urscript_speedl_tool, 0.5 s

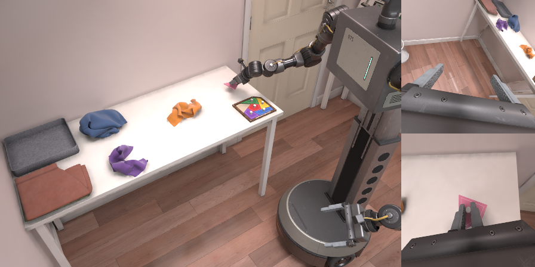R 156 1189 1712, -55 70 45, 63 0 78, 12. L 393 1026 619, -75 61 23, 11 -23 97, 110. Base. Camera 1255, -2 68 73, 100 3 0

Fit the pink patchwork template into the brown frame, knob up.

speedl(in_tool([-0.028, -0.031, -0.035, 0.51, -0.01, -0.51]), a=5) # right
rq_move(254) # right
speedl(in_tool([0.000, 0.000, 0.000, 0.00, 0.00, 0.00]), a=5) # left
rq_move(0) # left
set_base([0.000, 0.000, 0.000])
